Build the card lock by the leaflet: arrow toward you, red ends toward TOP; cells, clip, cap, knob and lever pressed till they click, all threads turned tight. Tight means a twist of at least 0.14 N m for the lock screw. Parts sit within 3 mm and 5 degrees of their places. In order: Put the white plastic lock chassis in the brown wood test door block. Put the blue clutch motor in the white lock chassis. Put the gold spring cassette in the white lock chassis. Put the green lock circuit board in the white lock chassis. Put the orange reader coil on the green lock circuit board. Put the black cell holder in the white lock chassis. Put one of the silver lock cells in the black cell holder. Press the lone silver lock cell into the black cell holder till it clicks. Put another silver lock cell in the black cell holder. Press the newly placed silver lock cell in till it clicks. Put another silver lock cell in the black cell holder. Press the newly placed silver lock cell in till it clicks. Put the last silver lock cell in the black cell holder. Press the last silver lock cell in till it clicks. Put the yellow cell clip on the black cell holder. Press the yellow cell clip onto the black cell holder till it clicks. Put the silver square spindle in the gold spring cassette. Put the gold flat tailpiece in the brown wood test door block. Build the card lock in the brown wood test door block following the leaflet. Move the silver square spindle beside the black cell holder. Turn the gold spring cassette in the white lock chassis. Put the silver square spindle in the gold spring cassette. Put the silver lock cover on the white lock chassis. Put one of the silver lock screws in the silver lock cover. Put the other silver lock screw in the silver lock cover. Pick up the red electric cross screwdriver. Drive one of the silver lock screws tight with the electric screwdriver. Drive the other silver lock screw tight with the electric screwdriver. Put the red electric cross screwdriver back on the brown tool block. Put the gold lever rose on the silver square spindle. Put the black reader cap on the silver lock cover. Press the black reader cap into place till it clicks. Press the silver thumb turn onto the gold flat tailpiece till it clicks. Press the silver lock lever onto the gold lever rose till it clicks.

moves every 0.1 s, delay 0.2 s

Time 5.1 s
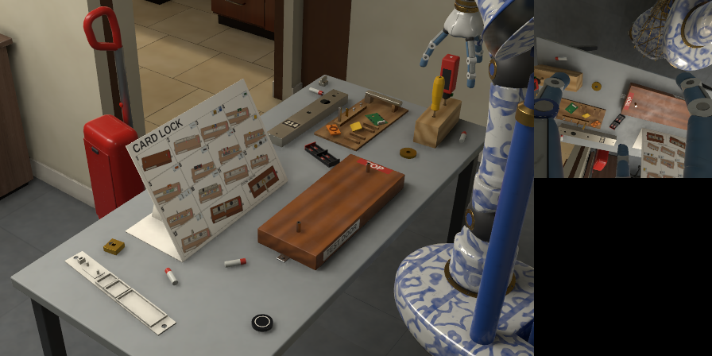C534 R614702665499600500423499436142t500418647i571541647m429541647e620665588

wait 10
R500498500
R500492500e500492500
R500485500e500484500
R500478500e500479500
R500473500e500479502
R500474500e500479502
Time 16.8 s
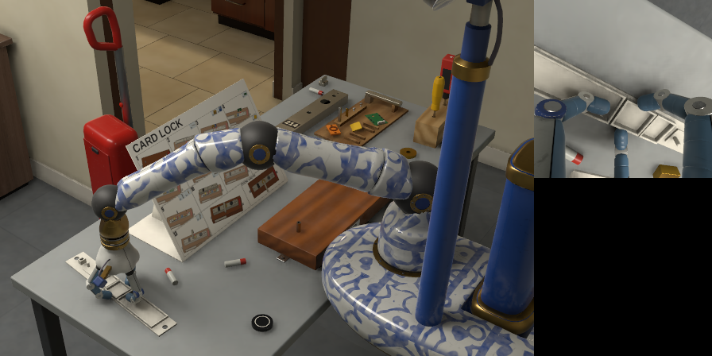C534 R419790560500600500427499569042t500474632i527512633m472513633e494695565

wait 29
R500499500
R500496500
R500491500
R500486500
R500484500
R500488500
R501494500
hold
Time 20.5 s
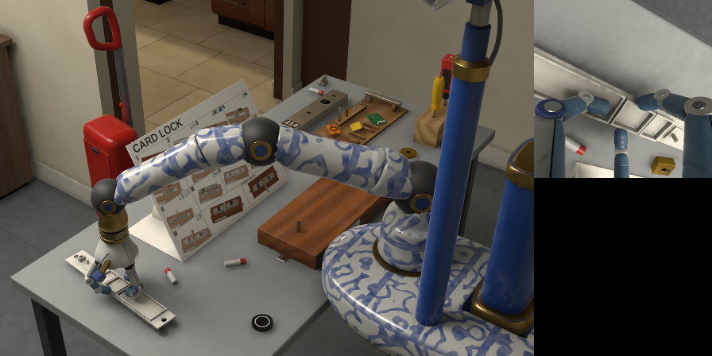C534 R419784560500600500427499569042t500474632i527512633m472513633e495692565

hold
hold
hold
hold
hold
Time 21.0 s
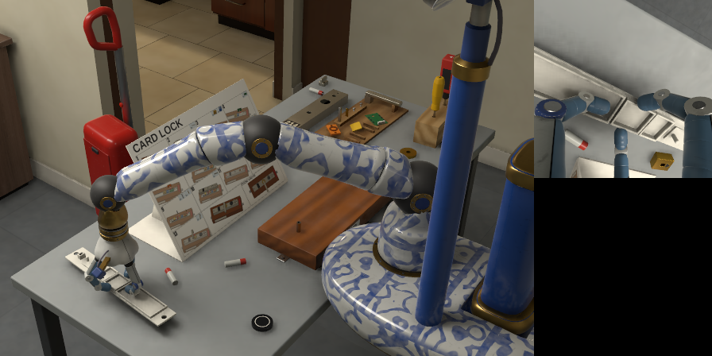C534 R419784560500600500427500569042t500474632i527512633m472513633e495692565

hold
hold
hold
hold
hold
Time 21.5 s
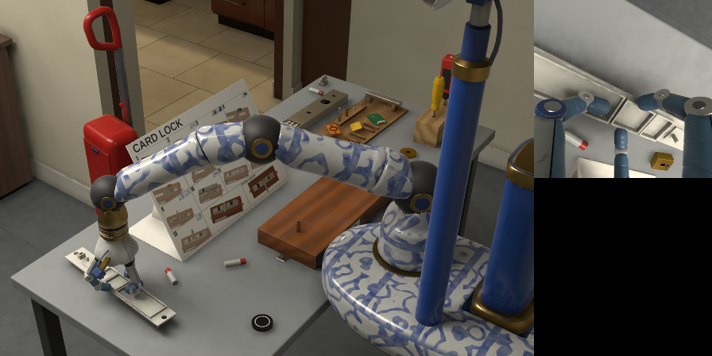C534 R419784560500600500427500569042t500474632i527512633m472513633e495692565

hold
hold
hold
hold
hold
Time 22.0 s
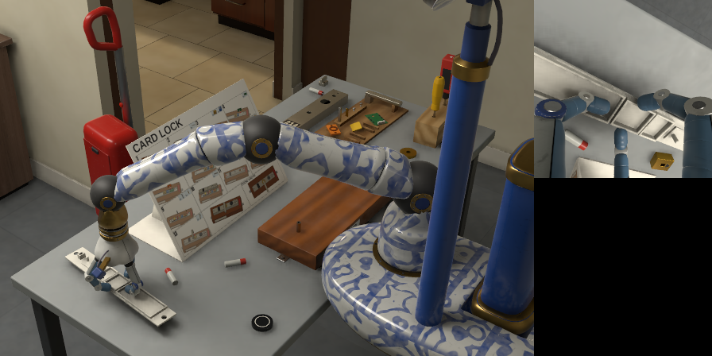C534 R419784560500600500427500569042t500474632i527512633m472513633e495692565

hold
hold
hold
hold
hold
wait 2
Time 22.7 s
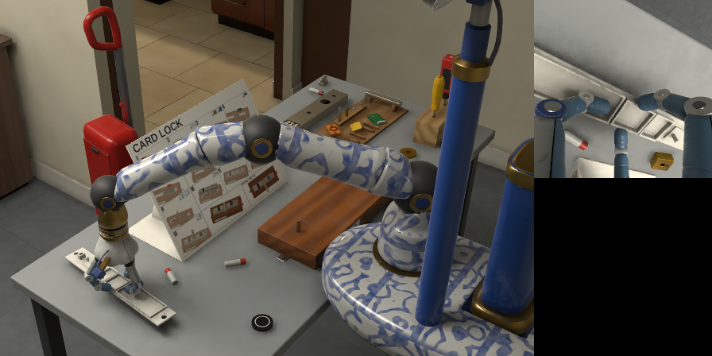C534 R419784560500600500427500569042t500474632i527512633m472513633e495692565

hold
R500486500
R500472500
R501457500
R501449500
R501444501
R502443500
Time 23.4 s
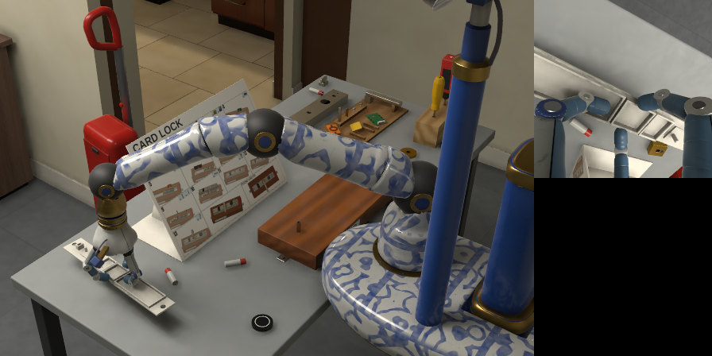C534 R419771560499600500427499569042t500474632i527512633m472513633e498685565

R507443499500501499500
R514444498500503500500
R526450496500506500500
R538459495500508499500
R547472493500510499500
